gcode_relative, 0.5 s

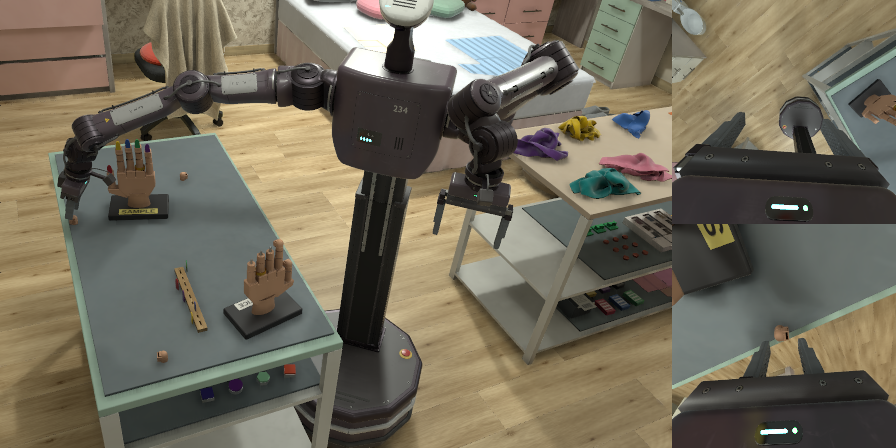R 328 -822 899, 8 -24 -97, 96 28 0, 40. L 526 244 1267, 0 0 -100, 0 -100 0, 110. Base. Camera 1558 178 1978, -79 -15 -59, -26 96 10

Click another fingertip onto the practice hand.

T1 G91 G1 X-2.7 Y-0.8 Z-28.6 A-0.2 B-0.2 C-0.8 S0.0
